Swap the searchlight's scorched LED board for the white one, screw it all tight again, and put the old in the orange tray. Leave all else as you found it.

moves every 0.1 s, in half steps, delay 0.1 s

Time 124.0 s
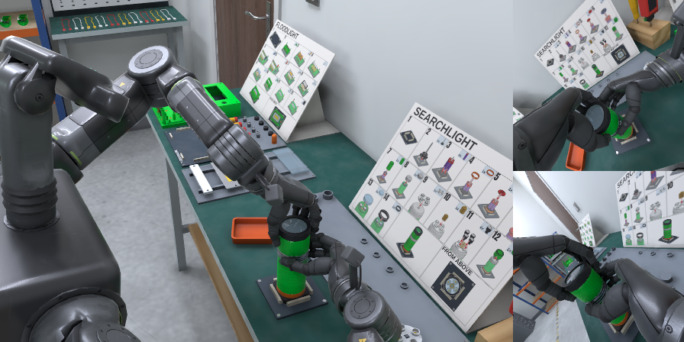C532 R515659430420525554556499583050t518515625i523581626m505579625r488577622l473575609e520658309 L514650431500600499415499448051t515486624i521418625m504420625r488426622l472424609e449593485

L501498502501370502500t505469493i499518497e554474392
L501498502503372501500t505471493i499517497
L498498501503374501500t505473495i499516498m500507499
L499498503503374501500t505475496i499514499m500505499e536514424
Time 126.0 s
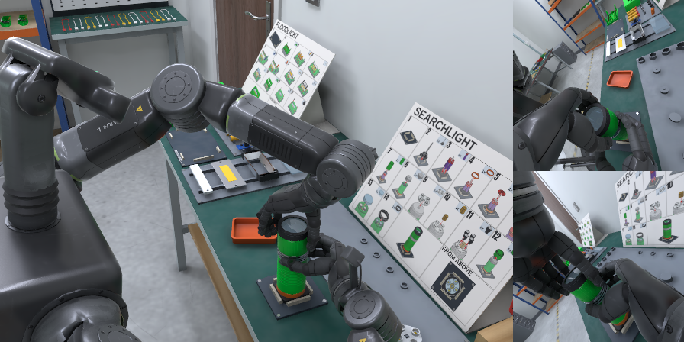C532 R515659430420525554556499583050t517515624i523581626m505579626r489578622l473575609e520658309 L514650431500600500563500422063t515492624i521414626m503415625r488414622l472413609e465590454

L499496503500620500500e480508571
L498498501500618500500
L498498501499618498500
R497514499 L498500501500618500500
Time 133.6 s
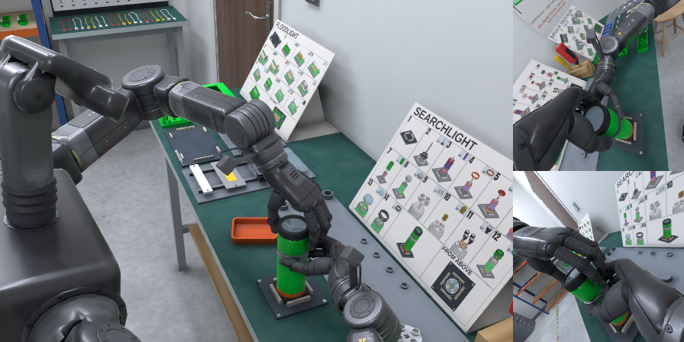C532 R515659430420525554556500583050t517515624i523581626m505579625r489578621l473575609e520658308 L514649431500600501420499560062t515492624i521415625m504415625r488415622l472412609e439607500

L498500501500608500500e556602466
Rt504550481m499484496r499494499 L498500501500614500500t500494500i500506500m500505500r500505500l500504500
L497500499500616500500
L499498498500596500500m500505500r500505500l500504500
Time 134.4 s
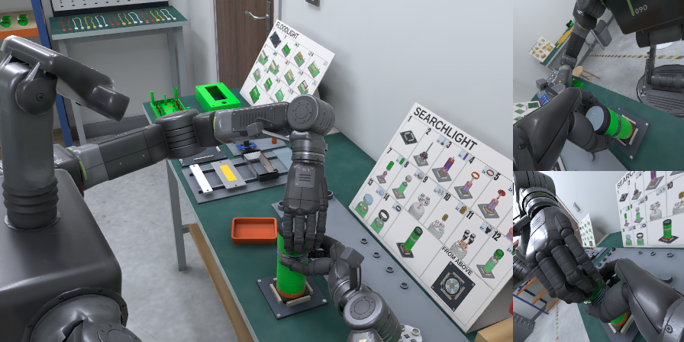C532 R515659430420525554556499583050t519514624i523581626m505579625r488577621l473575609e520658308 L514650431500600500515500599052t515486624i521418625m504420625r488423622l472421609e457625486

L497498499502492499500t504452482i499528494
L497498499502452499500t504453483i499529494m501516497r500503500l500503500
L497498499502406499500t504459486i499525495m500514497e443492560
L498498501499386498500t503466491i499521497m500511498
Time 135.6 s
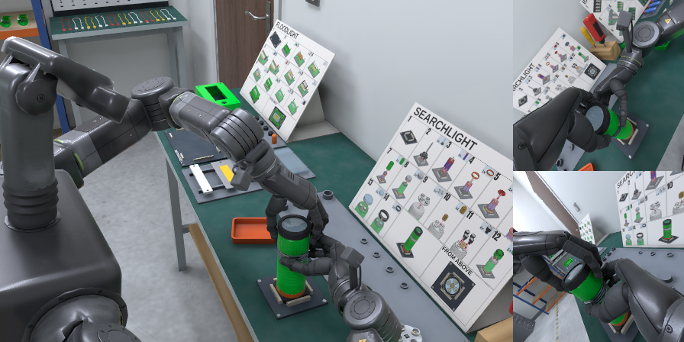C532 R515659430420525554556499583050t519515624i523581626m505579625r488577621l473575609e520658308 L514650431499600500401499490052t514487624i521419626m504421625r488426622l472424609e447611495

L500498500500374500500e565450418
Rt498550481 L500500500501374502500t504464491m501511498r500501500l500501500e555412401
L498500501501374502500t505467492i499519497m500510498e537380384
L498498501503372501500t506471494i499517498e530396376
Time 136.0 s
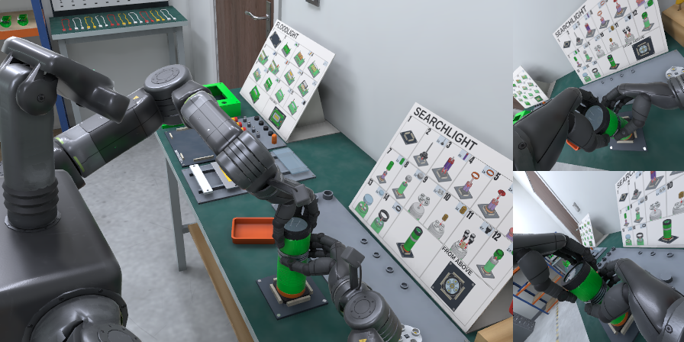C532 R515659430420525554556499583050t519515624i523581626m505579625r488577621l473575609e520658309 L514650431500600499444499417051t513486624i522419625m504420625r488426622l472425609e457595477

L498498501503372501500t505476495i499515498m500508499e541468398
L499498503501370502500t504479497i499513499m500507499
Rt497549481 L498500504499374503500t504482497i499511499m500506499e536512424
L498500504501374502500t504483498e519488420
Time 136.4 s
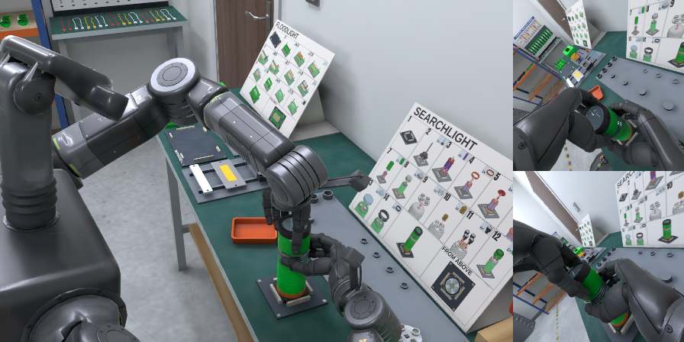C532 R516659430420525554556499583050t518515624i523581626m505579626r488577621l473575609e520658309 L514649431500600499528499404052t514487624i521419626m503421625r488427622l472425609e464591459

L496498500500394500500e509480434
L497498499500420500500t503483498i499509499m501504499e506490452
L498498501498456501500t501493500i500503500m500502500
L498498501498482501500t500500499i500499500m500499500
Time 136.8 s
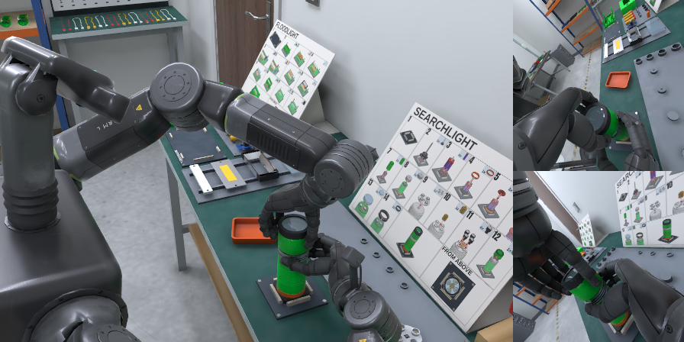C532 R515659430420525554556499583050t518515624i523581626m505579626r488577621l473575609e520658309 L514649431501600501575500433052t515488624i521419626m503421625r488427622l472425609e466589450

Lt500501500i500498500m500499500r500498500l500498500
Lt501501500i500498500m500498500r500497500l500497500
Rt496549481m500483496 Lt501501500i500497500m500497500r500496500l500496500
Lt501505500i500495500m500495500r500494500l500494500
Lt501504500i500498500r500490500l500490500
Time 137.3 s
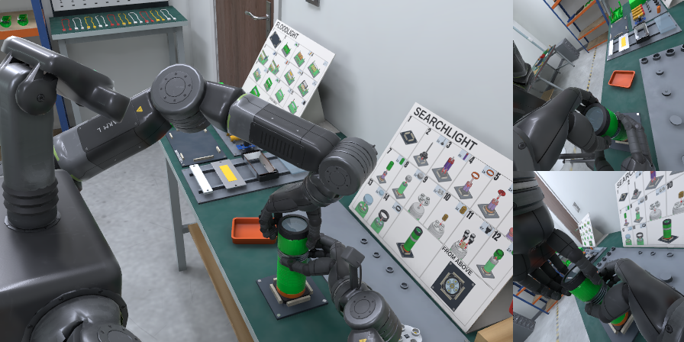C532 R515659430420525554556499583050t518515624i523581626m505579626r488577621l473575609e520658309 L514649431500600500577500436058t514491624i521416626m503418625r488423622l472421610e466589449

Lt501502500
Lt500499500m501499500
Lt500498500
hold
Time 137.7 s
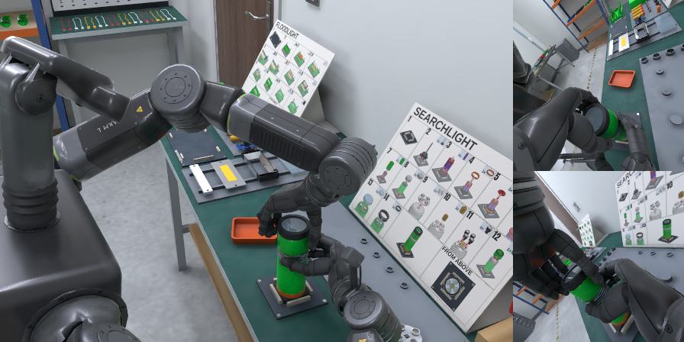C532 R515659430420525554556499583050t517515624i523581626m505579626r488577621l473575609e520658309 L514649431500600500577500436063t515492624i521415626m504415625r488414622l472412609e466589449

L498498501500506500500
L497498502500542500500e494498518
L497498502500586500500e491508547
L498498501498612501500e490516565
Rt496550480 L501498502500618500500
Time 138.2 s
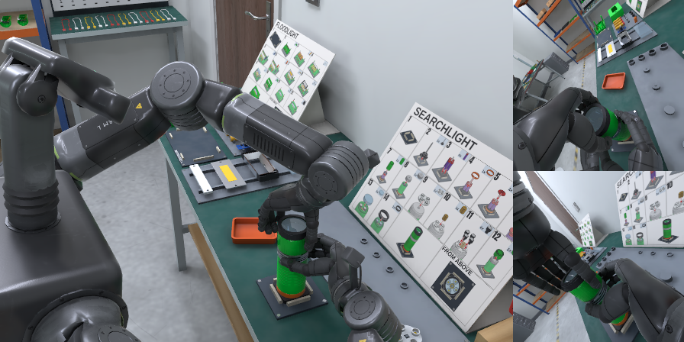C532 R515659430420525554556499583050t517515624i523581626m505579626r488577621l473575609e520658309 L514649431500600500547500412062t515492624i521415626m504415625r488414622l472412609e465590457

L498498501500620500500
L498498501502618499500e454468563
L498498501500618500500
L498498501500618500500
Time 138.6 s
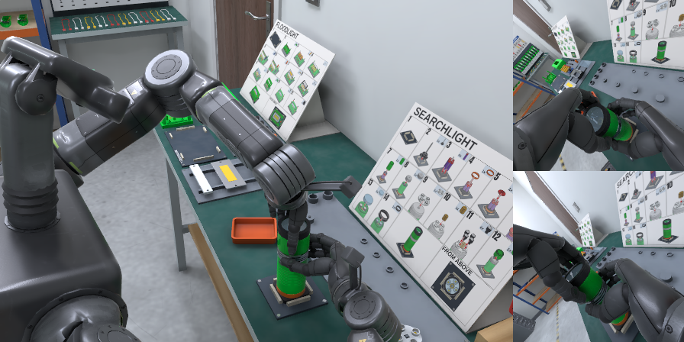C532 R515659430420525554556499583050t517515624i523581626m505579626r488577621l473575609e520658309 L514649431500600500466500406062t515492624i521415626m504415625r488414622l472412609e456586470

L498498501498620501500
L498500501498618501500
L498500501500614500500e445544587
L498500501499614498500
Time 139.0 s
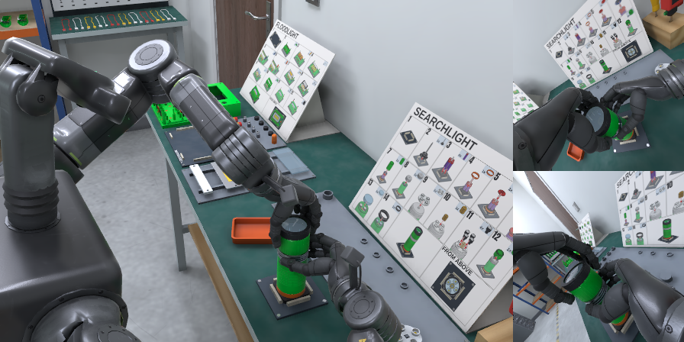C532 R515659430420525554556499583050t517515624i523581626m505579626r488578621l473575609e520658308 L514649431499600500408499461062t515492624i521415626m504415625r488414622l472412609e445592489

L498500501497608499500
L499500503498600501500e468552548
L501498502498596501500
L501500502498594501500
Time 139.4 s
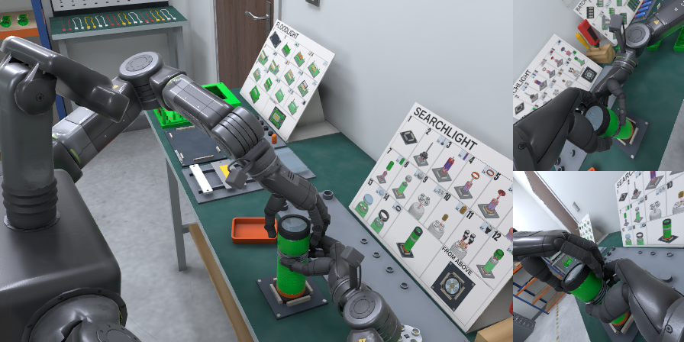C532 R515659430420525554556499583050t517515624i523581626m505579626r488578621l473575609e520658308 L514649431500600501406499534062t515492624i521415626m504415625r488414622l472412609e439603499

Rt495549480m500483495r501494500 L501500502498594501500e524588504
L500500500498600501500e546614486
L498500501498610501500t500498500m500501500r500501500e560602464
L498502501500614500500t500494500i500504500m500505500r500505500l500504500
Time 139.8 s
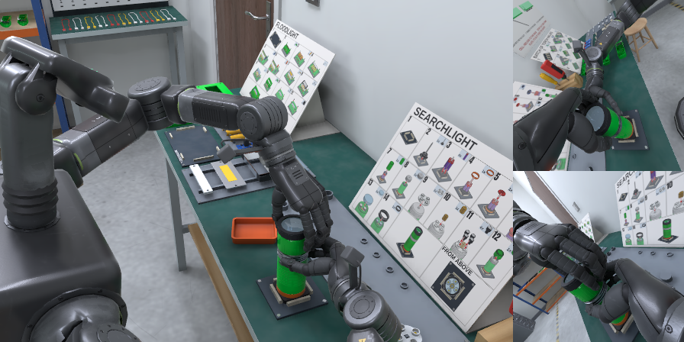C532 R515659430420525554556500583050t517515624i523581626m505579625r488578622l473575609e520658308 L514649431500600501449499586062t515492624i521415626m504415625r488414622l472412609e446622497

Rt504550481m499484496r499493499 L497498499500616500500
L496500498500588500500t500495500i500504500m500505500r500505500l500504500
L497498499501544502500t500498500i500501500m500501500r500505500l500504500
Lt501477497i500510499m500505499l500504500
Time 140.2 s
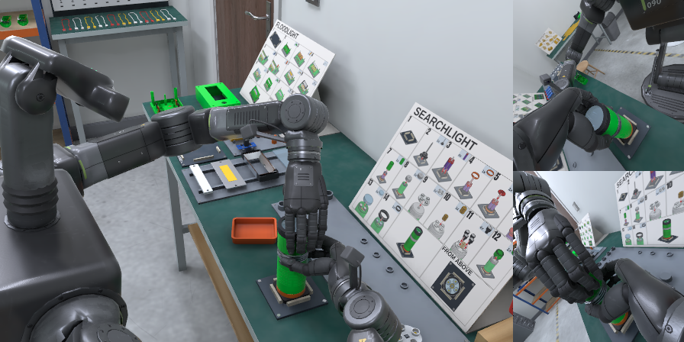C532 R515659430420525554556499583050t519515624i523581626m505579626r488577622l473575609e520658308 L514649431501600499514500599055t515488624i521417626m504419625r488420622l472417610e456625487

Lt503459489i500520497m500509498r500502500
Rt501550481 Lt504450482i499527495m500513497
hold
L499498498500484500500t504454483i499528494m501516496r500503500l500503500
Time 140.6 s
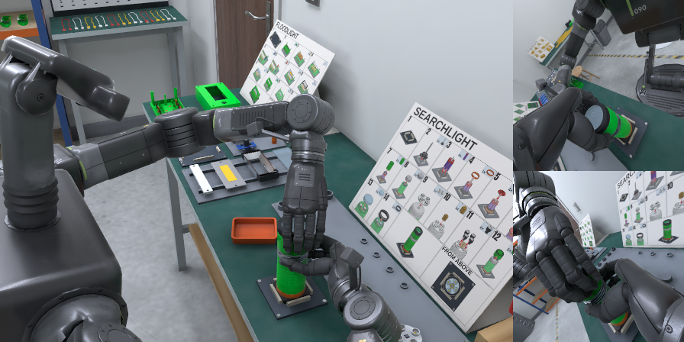C532 R515659430420525554556498583050t519514624i523581626m505579625r488577621l473575609e520658308 L514649431500600500516500599051t515484624i521418626m503419625r488422622l472420610e456624486

Rt500550481r501494499 L499498498500440500500t504459486i499525495m501515497e464498541
L499498498501400497500t503466491i499521497m501512498
L499498498499386498500t501474494i498516498m501509498
L500498500499388498500t500483497i499511499m501506499e445468545
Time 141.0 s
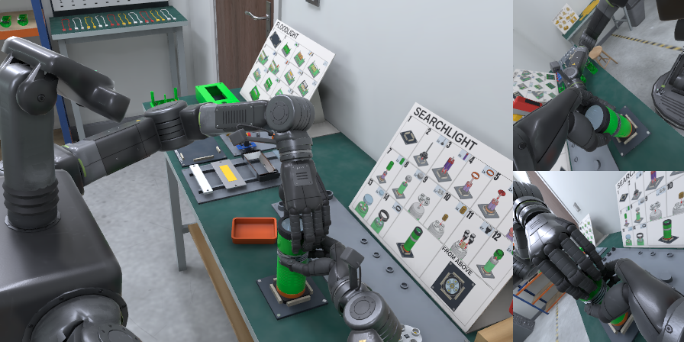C532 R515659430420525554556499583050t519514624i523581626m505579625r488577621l473575609e520658308 L514649431500600501460499592051t515485624i522418626m504419625r488425622l472423610e447623496

L500498500499394498500t500488498i499508499m501505499
L499498498499396498500t500491499i499506500m500504500
Rt499550481 L499498498497396499500t501489499i499507500
L499498498498394501500t502481497i499510499m500506499e516462483
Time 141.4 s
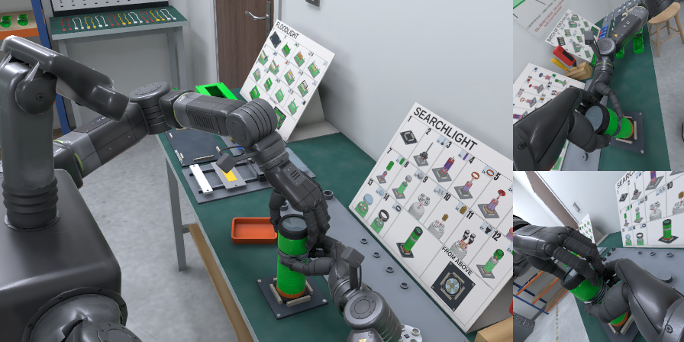C532 R515659430420525554556499583050t519515624i523581626m505579625r488577621l473575609e520658308 L514649431500600500409499542053t514487624i521418626m504419626r488425622l472423610e441614500

L500498500500390500500t504469493i499516498m500509498
L500498500500382500500t505460488i499521496m501512497
Rt498550481 L499498503500376500500
L500498500500374500500t505462489e565446411
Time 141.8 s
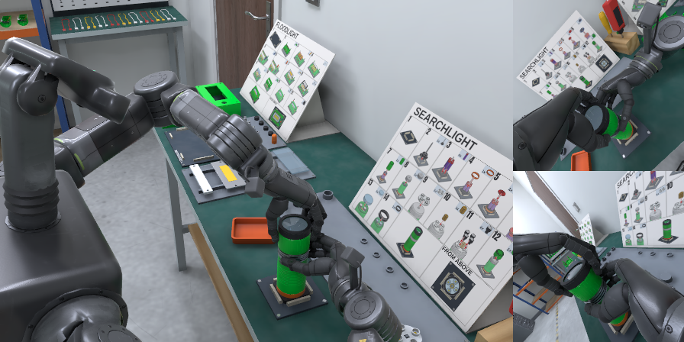C532 R515659430420525554556499583050t519515624i523581626m505579625r488577621l473575609e520658308 L514649431499600499406499465051t514485624i521418626m504420625r488425622l472423610e450607491

Re497502499 L500498500503372501500t505465491i499520497e552408393
L499500503504372502500t504469493i499517497m500510498e538390381
L499498505501372502500t504476496i499513499m500508499e534420383
L499498505500372500500t504482497i499510499m500506499
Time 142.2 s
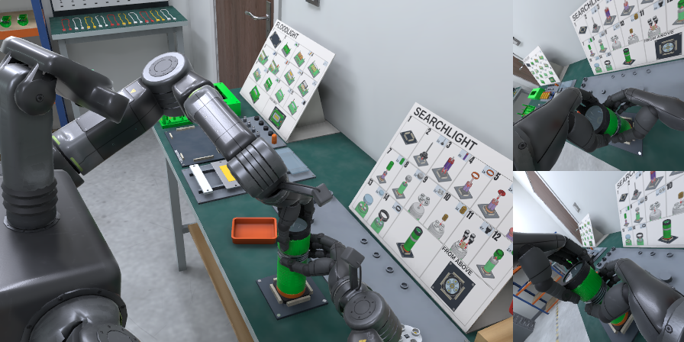C532 R515659429420525554556499583050t518515624i523581626m505579626r488577621l473575609e520658309 L514649431500600499467499406052t514486624i521419625m504420625r488425622l472423610e459589470

L499498505501370502500t503486498i499508499m501505499e542512418
Rt497549481 L498500504501372502500t503488499i499506499m501504499e534508421
L498498504501378502500t503484498i499508499e519490423
L497498502501398502500t504474496i499512499m500506499e513488433
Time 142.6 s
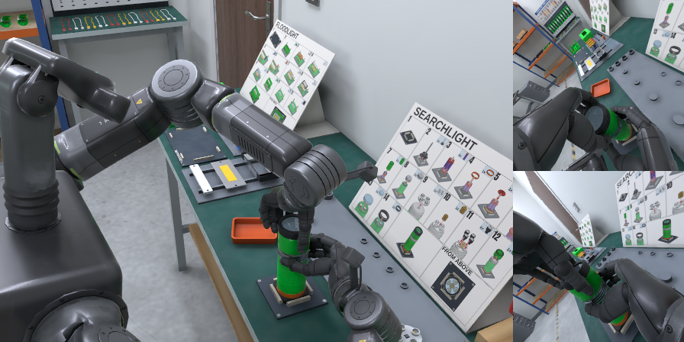C532 R515659430420525554556499583050t518515624i523581626m505579626r488577621l473575609e520658309 L514649431501600500551499414053t514488624i521419625m504420625r488425622l472423610e465589454

L497498502498426501500t503478497i500510499m500505499e508492455
L498498501498460501500t501494500i500503500m500502500
L497498502t500502500i500499500m500499500r500499500l500499500
Lt501502500i500498500m501499500r500498500l500498500
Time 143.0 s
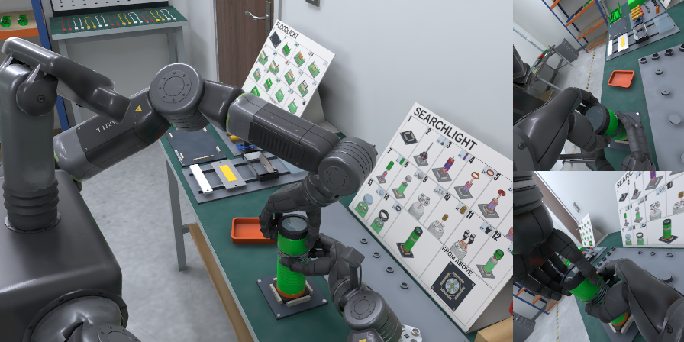C532 R515659430420525554556499583050t518515624i523581626m505579626r488577621l473575609e520658309 L514649431501600500577500436054t514488624i521418625m503420625r488425622l472423610e466588449

Lt501502500i500498500m501498500r500497500l500497500
Lt501502500i500497500m500497500r500497500l500497500
Lt501504500i500497500m500496500r500496500l500496500
Li500498500
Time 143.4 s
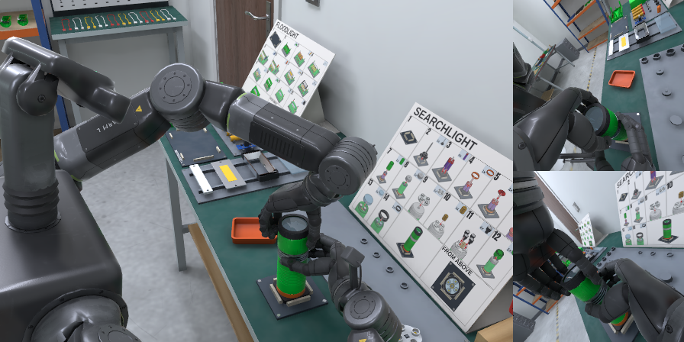C532 R515659430420525554556499583050t518515624i523581626m505579626r488577621l473575609e520658309 L514649431500600500577500436059t514491624i521416625m504417625r488422622l472420610e466588449

Lt500502500r500494500l500494500
Rt496550481m500484496 L498498501t500499500r500494500l500495500
hold
Ll501499500
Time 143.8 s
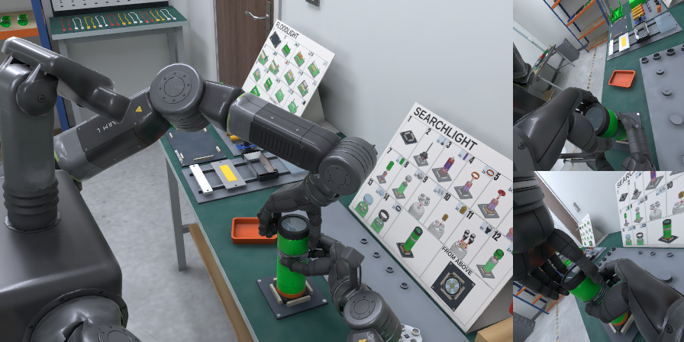C532 R515659430420525554556499583050t517515624i523581626m505579626r488577621l473575609e520658309 L514649431500600500577500436063t515493624i521415625m504415625r488416622l472413610e466588449

L498498501500510500500
L498498501500550500500e497504523
L498498501500592500500e491512555
L498498501500616500500e488514568
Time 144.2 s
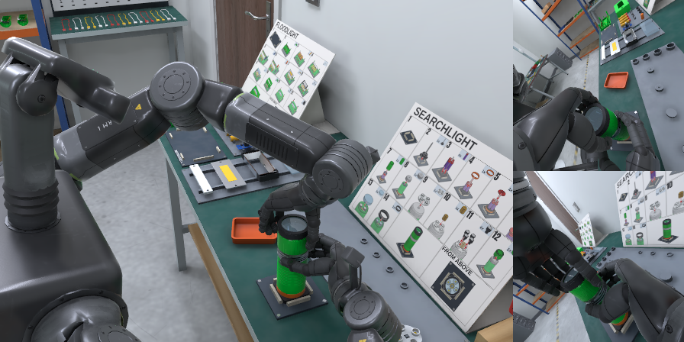C532 R515659430420525554556499583050t517515624i523581626m505579626r488577621l473575609e520658309 L514649431500600500553500415062t515492624i521415625m504415625r488415622l473413610e465589454

L498498501500620500500
L498498501500620500500
L499496503500618500500e453470566
L498498501500618500500
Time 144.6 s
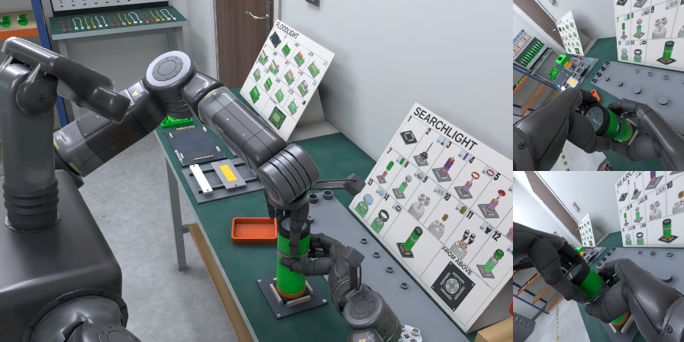C532 R515659430420525554556499583050t517515624i523581626m505579626r488577621l473575609e520658309 L514649431500600499472499404062t515492624i521415625m504415625r488415622l473413610e459587467

L498498501500618500500
L498500501500618500500
L498500501500616500500
L498500501498616501500
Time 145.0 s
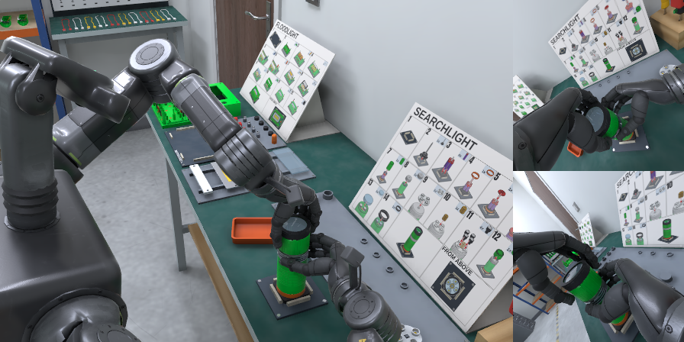C532 R515659430420525554556499583050t517515624i523581626m505579626r488577621l473575609e520658309 L514649431499600501410500456062t515492624i521415625m504415625r488415622l473413610e448590485

L498500501498614501500e448552576
L499500503497606499500
L499498503497598499500
L499500503498594501500
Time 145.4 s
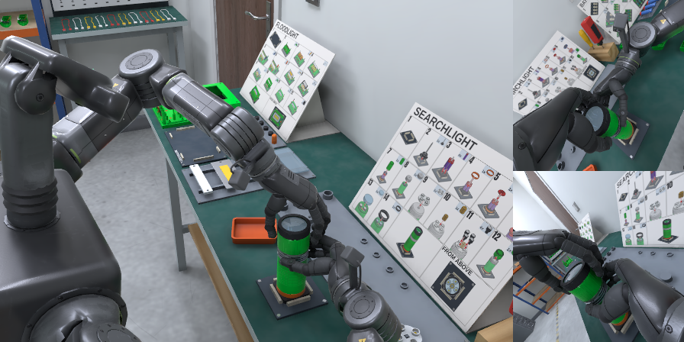C532 R515659430420525554556499583050t517515624i523581626m505579626r488577621l473575609e520658308 L514649431500600501402499521062t515492624i521415625m504415625r488415622l473413610e440598496

L501500502498594501500
L500500500498596501500e527592502
L500498500500602500500e550612482
L498502501500610500500t500497500i500502500m500502500r500502500
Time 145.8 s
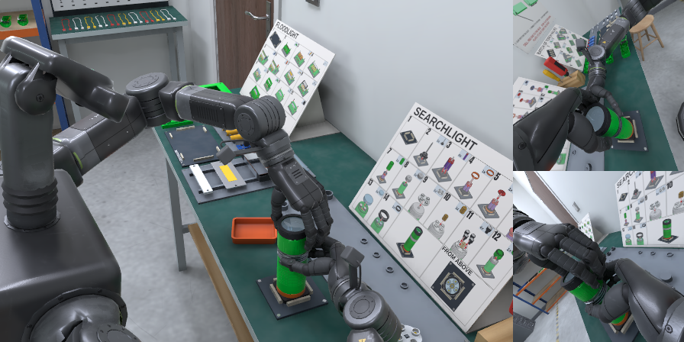C532 R515659430420525554556499583050t517515624i523581626m505579626r488577621l473575609e520658308 L514649431500600501436499577062t515492624i521415625m504415625r488414622l473413610e441611499

L498500501500616500500t500494500i500505500m500505500r500505500l500503500
Rt495550480 L497498499500614500500
L499498498500578500500t500495500i500505500m500505500r500505500l500503499
L499498498500534500500t500494500i500504500m500501500r500504500l500505499
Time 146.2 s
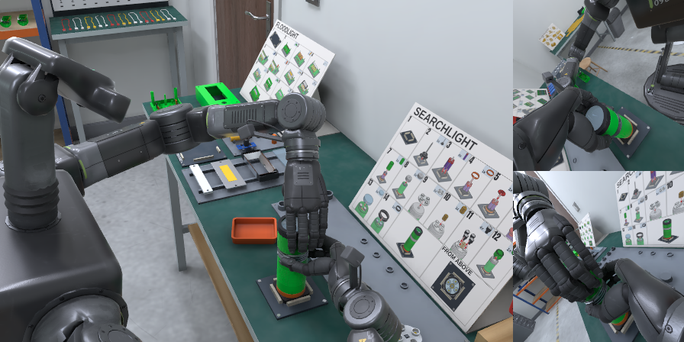C532 R515659430420525554556499583050t517515624i523581626m505579626r488578621l473575609e520658308 L514649431501600500512500599055t515489624i521418625m504419625r488419622l473416610e456624488

Lt501473496i500513499m500506499
Lt503456487i500522496m500511497r500502500
L498498501501500502500t504450482i499527495m500513497
Lt505451481i499529493m500515496r500501500l500501500
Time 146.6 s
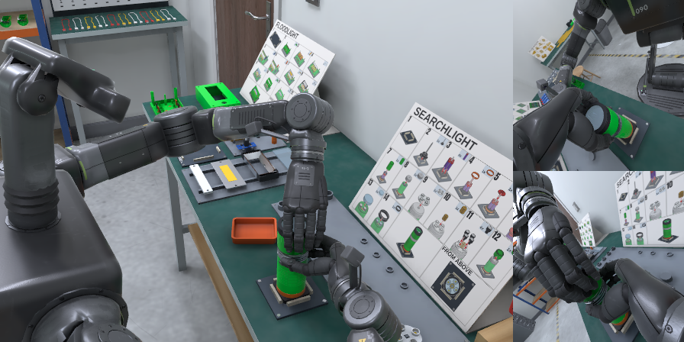C532 R515659430420525554556500583050t517515624i523581626m505579626r488578621l473575609e520658308 L514649431501600500515500599051t515485624i521418625m504420625r488422622l473420609e456624487

Lt504455484i499528494r500503500l500503500
L497498499500480500500t503462489i500523496m501512498
L499500498500436500500t502470492i500519497m501510498
L497500499500400500500t502478496i499514498m501507499e440492562
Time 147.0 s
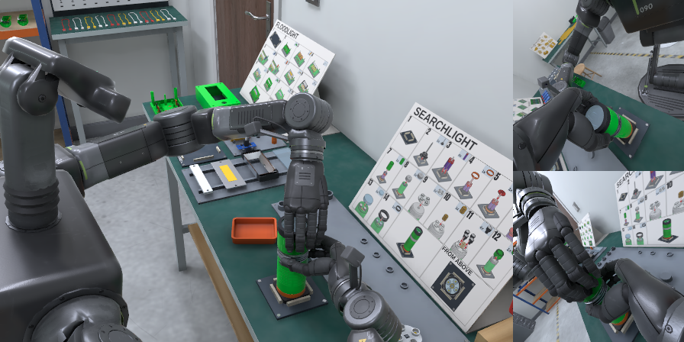C532 R515659430420525554556500583050t517515624i523581626m505579626r488578621l473575609e520658308 L514649431500600501498499600051t514485625i522418626m504420625r488425622l473423609e453624490

L497498499499386498500t502486498i499510499m500505499
L499498498499388498500t502491499i499507500m500504500
L500498500499392498500t502492500i499506500m500503500
L500498500499396498500t502488499i499507500m500504500
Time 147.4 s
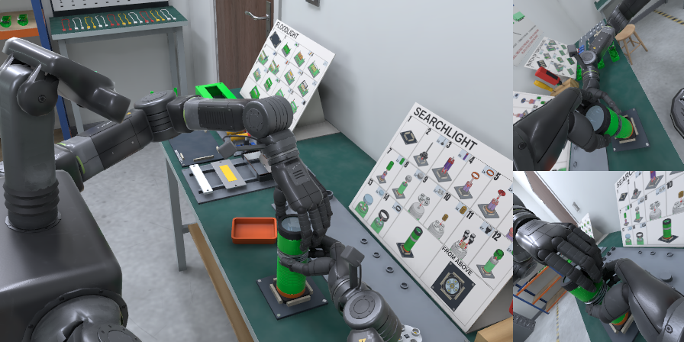C532 R515659430420525554556500583050t516515624i523581626m505579626r488578621l473575609e520658308 L514649431500600501435499576053t514488624i521419626m504420625r488425622l473423609e444620498

L497500499500396500500t502478497i499511499m500506499
L497500499498396501500t503465492i499518497m500509498e517476482
L500500500498394501500t504460488i500521496m500511497
L500498500500386500500t505462489
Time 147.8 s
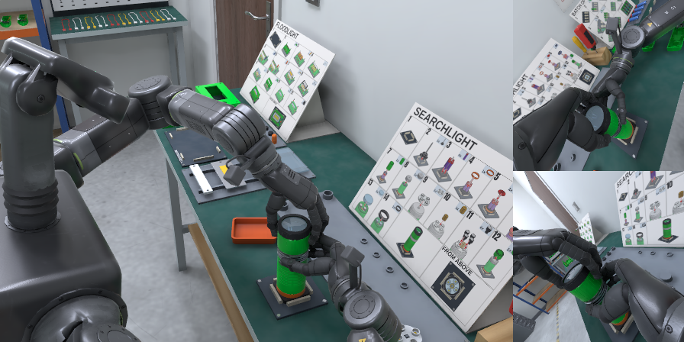C532 R515659430420525554556500583050t516515624i523581626m505579626r488578621l473575609e520658308 L514649431499600500401499515052t514486625i521419626m504421626r488425622l473423609e442612499

L500498500500380500500t505465491i499520497r500501500l500501500e558444430
L500498500500380500500t505469493i499518497m501510498e560440417
L500500500501382502500t504474495i499515498m501508499e551416403
L501500502501382502500t504480497i500512499m501506499e539400387
